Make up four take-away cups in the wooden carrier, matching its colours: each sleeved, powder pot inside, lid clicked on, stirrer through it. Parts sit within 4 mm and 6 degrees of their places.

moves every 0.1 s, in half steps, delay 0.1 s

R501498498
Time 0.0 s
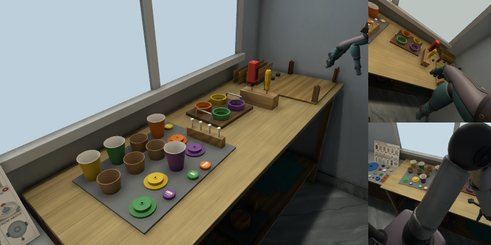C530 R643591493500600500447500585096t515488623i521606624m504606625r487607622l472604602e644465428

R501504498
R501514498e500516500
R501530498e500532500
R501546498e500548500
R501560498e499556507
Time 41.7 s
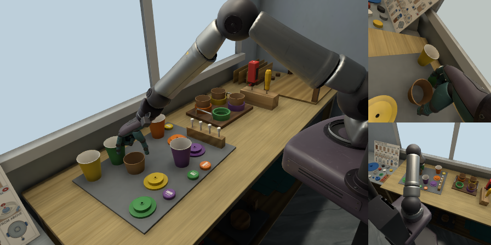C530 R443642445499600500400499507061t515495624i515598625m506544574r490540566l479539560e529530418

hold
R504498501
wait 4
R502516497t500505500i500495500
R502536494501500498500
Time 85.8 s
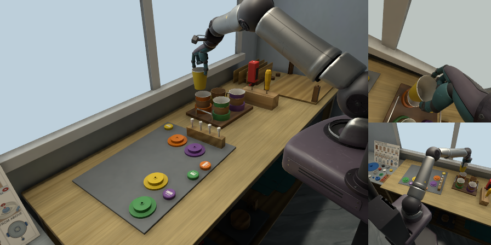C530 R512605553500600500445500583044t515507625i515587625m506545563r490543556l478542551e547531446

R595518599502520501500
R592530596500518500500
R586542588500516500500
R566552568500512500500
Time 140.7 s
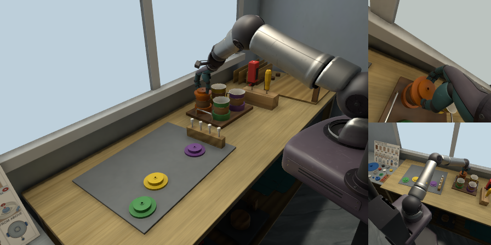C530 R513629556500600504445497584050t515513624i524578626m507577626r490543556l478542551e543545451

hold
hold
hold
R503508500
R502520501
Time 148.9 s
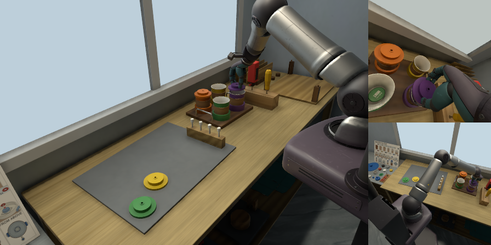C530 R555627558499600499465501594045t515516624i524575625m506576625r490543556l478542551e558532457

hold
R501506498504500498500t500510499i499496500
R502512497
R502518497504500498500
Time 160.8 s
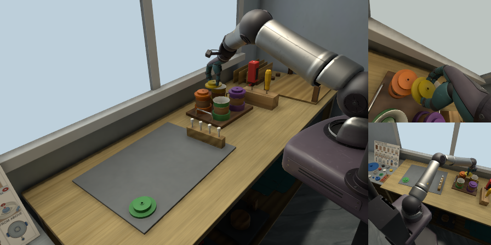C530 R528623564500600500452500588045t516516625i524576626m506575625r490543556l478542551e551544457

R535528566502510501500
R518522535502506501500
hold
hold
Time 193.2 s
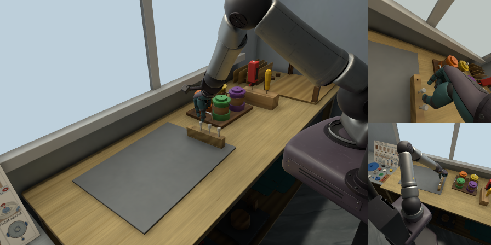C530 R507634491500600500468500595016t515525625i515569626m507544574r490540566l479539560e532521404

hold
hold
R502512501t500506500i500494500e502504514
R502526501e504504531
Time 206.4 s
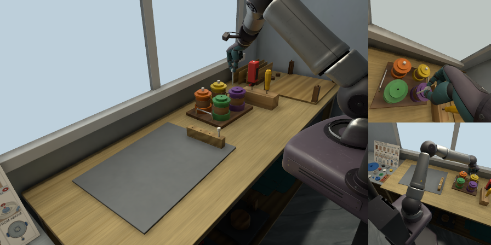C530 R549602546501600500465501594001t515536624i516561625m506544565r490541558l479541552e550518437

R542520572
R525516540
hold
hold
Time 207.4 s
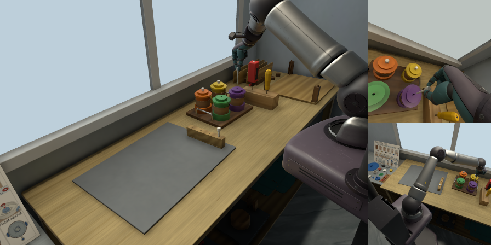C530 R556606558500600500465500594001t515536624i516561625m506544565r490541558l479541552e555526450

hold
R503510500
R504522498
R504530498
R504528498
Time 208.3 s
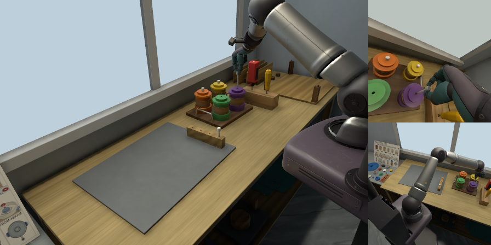C530 R556611558500600500465500594001t515536624i516561625m506544565r490541558l479541552e555529452

R501512498
hold
hold
hold
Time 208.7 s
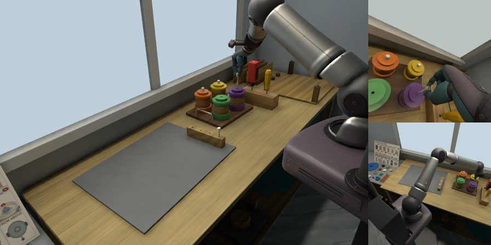C530 R556613558500600500466500594001t515536624i516561625m506544565r490541558l479541552e555529452

R502516497
R502534497
R502556497
R501564498
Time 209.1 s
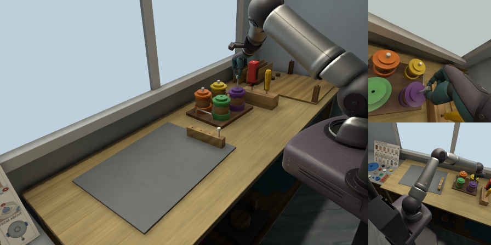C530 R556617558500600500466500594001t515536624i516561625m506544565r490541558l479541552e555530453

R501562498
R501552498
R502530497
R502514497
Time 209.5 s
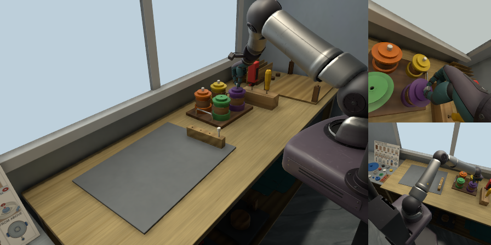C530 R556627558500600500465500594001t515536624i516561625m506544565r490541558l479541552e555535456

hold
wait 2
R500500500t500503499i500497499
Rt499500500i500499500
R501500498t500498500i500502500
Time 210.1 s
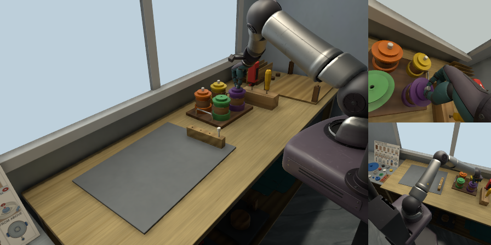C530 R556628558500600500466500594002t515536624i516561625m506544565r490541558l479541552e555535456

Rt500496500i500504500
Rt501491500i500508500m500500502r500500502l500499502
R501494498t500491500m500501504l500498503
R501474496t500494500i500503500m500500504r500499506l500499505
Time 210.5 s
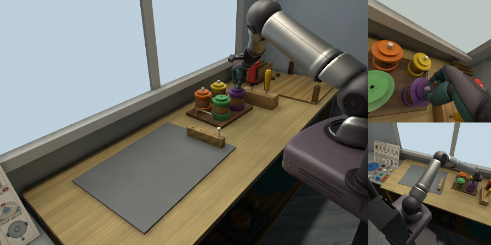C530 R556629558500600500466500594008t515531624i516565625m506544565r490541558l479541553e555535456

R499452489
R485438460500496500500m500500502r500499504l500500503e495448461
R473438428500494500500m500501503
R460450396500490500500m500500502r500500502l500500502
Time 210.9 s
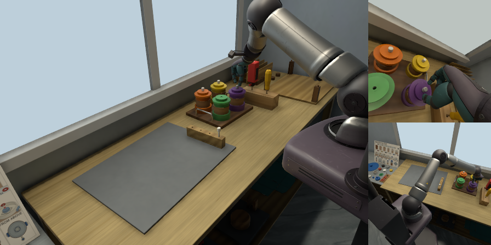C530 R556623556500600500465500594016t515525624i516568625m506544569r490540564l478539558e554531453

R455466383500488500500m500500502
R453480376499486502500m500500502
R455488377500486500500
R456492376498488499500m500500502
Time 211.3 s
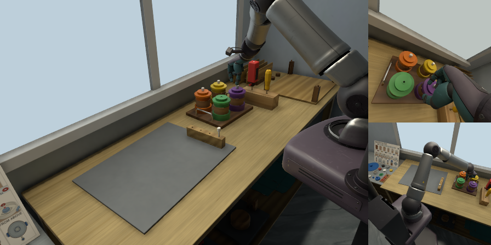C530 R548616537500600501459499591016t515525624i516568625m507544572r490540566l478539559e553517439

R454496374498488499500
R454500374497488500500m500499501
R453504376499486502500
R453508376499486502500
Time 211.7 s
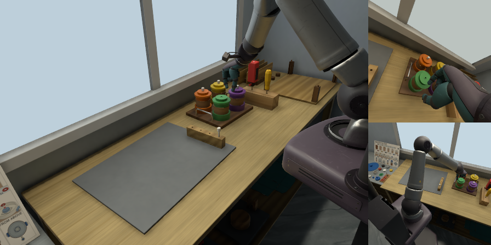C530 R540615516500600501453499588016t515525624i516568625m507544574r490540566l478539559e554507425

R455514377500486500500
R456526378498488499500
R458540382498488499500
R462560393498490499500
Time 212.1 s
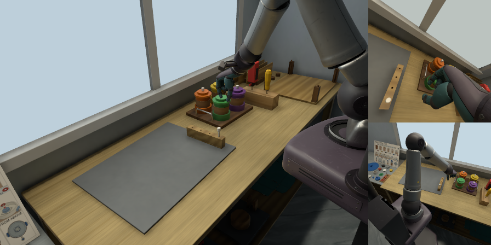C530 R531617495500600501446499584016t515525624i516568625m507543574r490540566l478539559e558500415

R468574408498490499500
R480578438500494500500
R491568467e413564477
R499544489e442548490
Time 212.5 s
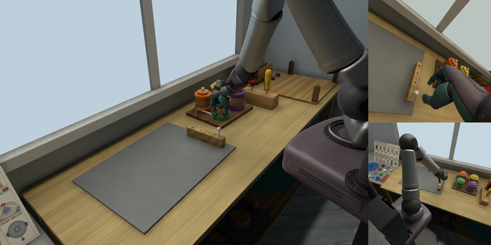C530 R525628479501600500441501581016t515525624i516568625m507543574r490540566l478539559e548505408

Re472524496
hold
hold
hold
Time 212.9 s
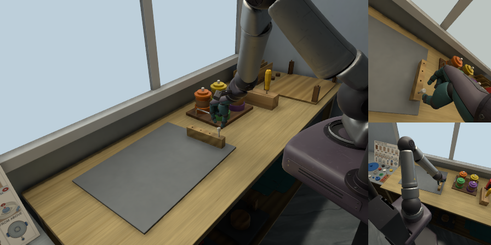C530 R525634478500600500441500581016t515525624i516568625m507543574r490540566l478539559e541511406

hold
R503514500t500505500i500496500
R503528500
R503536500t500505500
R501530498t500504500i500496500
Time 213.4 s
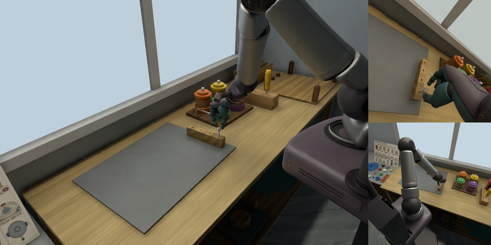C530 R525637478500600500441500581010t515529624i516565625m507543574r490540566l478539559e539513407

R504518498t500504500
R503508500t500504500i500496500
R503502500t500504500i500496500
Rt499504500i500496500
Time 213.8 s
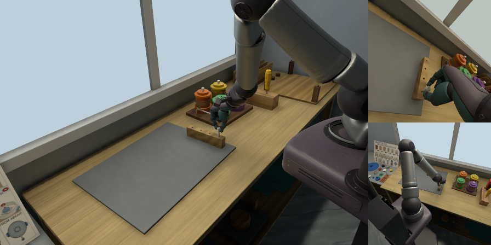C530 R525640477500600500441500581004t516534624i516561625m507543574r490540566l478539559e535517407

Rt500501500i500499500
Rt501505498i501495498m500500499r500500499l501500499
Rt501507497i501494497m500500497r500500497l501500497
Rt500508498i501492498
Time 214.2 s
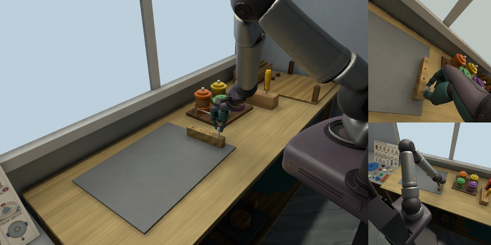C530 R525640477500600500441500581002t515535624i516560625m507544573r490540565l479539559e535517407

Rm500500497r500500497
R503494500m500500497r500500497l500500498
R503472500t501507498m500500497l500500498
R503442500m500500497r500500497l500500498e551446494
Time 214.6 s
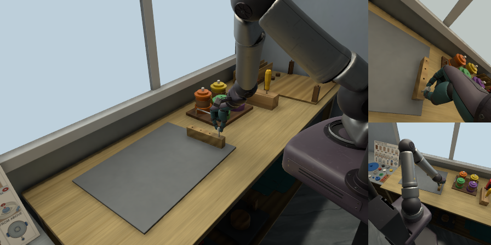C530 R525640477500600500441500581001t515535625i516559626m507544569r491540561l479539556e535517407

R503406500499498502500t501508498m500500497l500501498e593410495
R504384501e631392499
R506390512500500500500m500501497r499501499l500501498e638404515
R507410523500502500500e622430523
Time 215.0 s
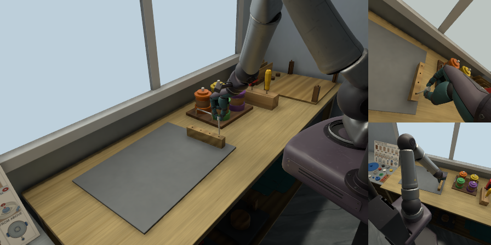C530 R525625477500600499440500580001t515535625i516559626m507544566r491540559l479540553e548504406

R505428535e586458517
R508434545502502501500r500501499e543478501
R512436571500504500500e499498494
R520440597500506500500e471514505
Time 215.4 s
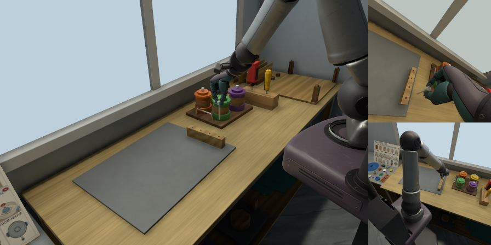C530 R525612484499600500441500581002t515535625i516559626m507545564r490541558l478541552e565495409

R524452621498506499500e456530529
R525464632500508500500e455538551
R526476638500508500500e458546569
R526484638500508500500
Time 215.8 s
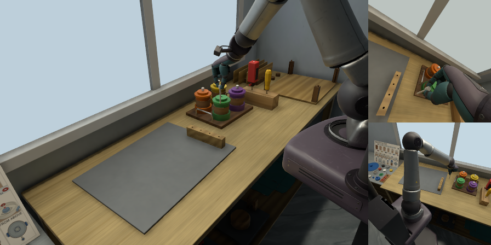C530 R529604504500600499445500583002t515535625i516559626m507545564r490542558l478541552e559499412

R526490638500508500500
R524498631502508501500
R519510607
R514520575502504501500
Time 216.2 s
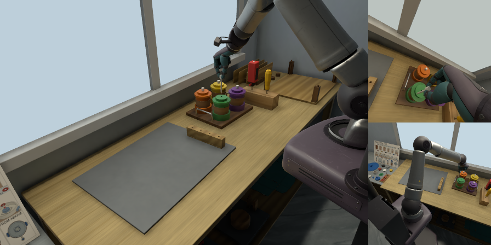C530 R532603528500600499449501586002t515535625i516559626m507545564r490542558l478541552e553508426

R509518540
hold
R503502502
hold
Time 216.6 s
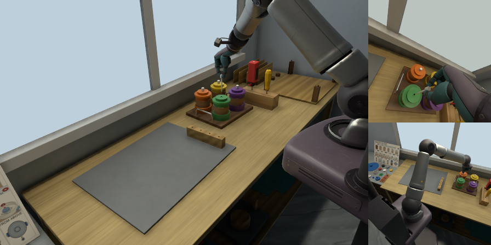C530 R534606535500600499450501586002t515535625i516559626m507545564r490542558l478541552e552514434

hold
R501510498
R501520498
R502528497
R501526498
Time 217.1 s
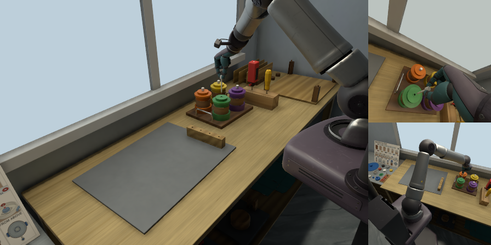C530 R534607535500600499450500586002t515535625i516559626m507545564r490542558l478541552e551515435

R504520498
R503514500t502507498r500501499
R503514500
R501514498
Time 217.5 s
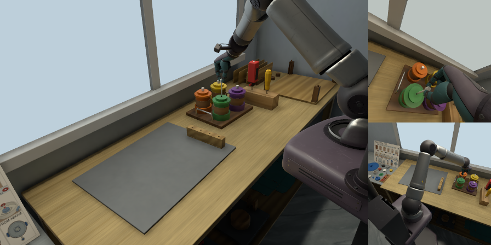C530 R534611535500600500450500586002t515535625i516559626m507545564r490542557l478541552e551516436

R501512498
hold
hold
hold
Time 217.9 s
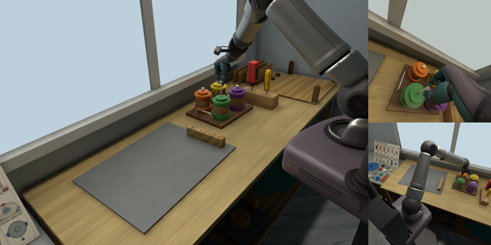C530 R533614535500600499450500586002t516535625i516559626m507545564r490542557l478541552e551517437

R504514498
R504532498
R504554498e504518527
R504566501e505522532
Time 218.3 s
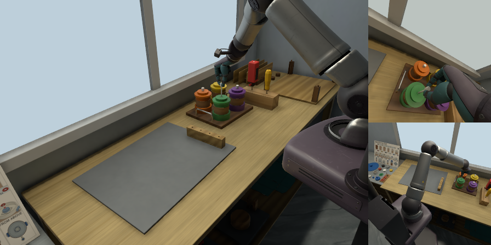C530 R534617535500600500450500586002t516535625i516559626m507545564r490542557l478541552e551518438

R504564501e505524532
R503552500e504522527
R503532500
hold
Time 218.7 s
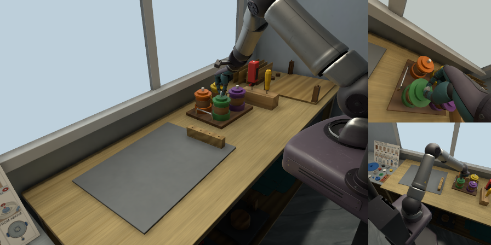C530 R534627535500600499450500586002t516535625i516559626m507545564r490542557l478541552e552521443

hold
hold
Rt501506498i501495498
R501500498t500502499i500498499
Rt500499500i500501500
